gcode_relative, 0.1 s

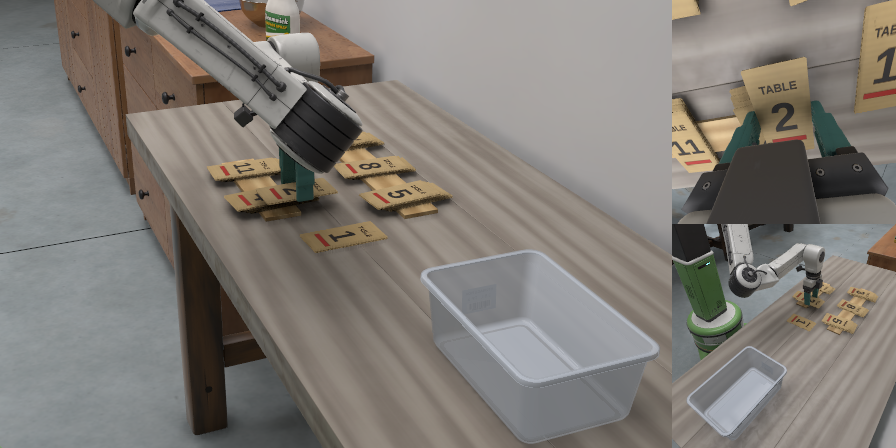R 648 114 844, 0 0 -100, -1 -100 0, 66. Base. Camera 112 -1283 1498, 36 82 -44, 92 -40 0

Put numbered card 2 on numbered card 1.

G91 G1 X4.1 Y-14.9 Z0.7 A0.0 B0.0 C0.0 S63.6
